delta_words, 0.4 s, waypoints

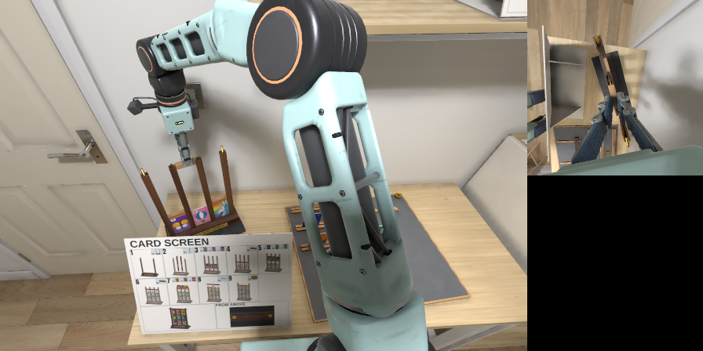R -213 471 522, -6 100 5, -42 -7 90, 12. Base. Camera 830, 0 72 69, 100 0 0

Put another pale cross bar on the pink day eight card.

R down 64 near 1 tipaway 0 close 12 B500500500
